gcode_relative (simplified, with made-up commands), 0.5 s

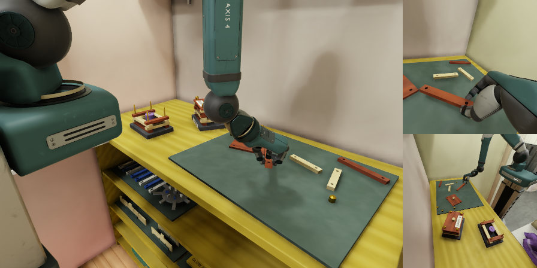R 440 -275 86, 39 14 -91, 37 -93 1, 7, tips 15 31 124, 16 61 125, 7 44 63. Base. Camera -106 -461 424, 72 55 -42, 60 -80 -1

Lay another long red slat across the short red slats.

G91 G1 X24.2 Y104.7 Z29.6 A0.8 B-1.2 C11.3 S0.0
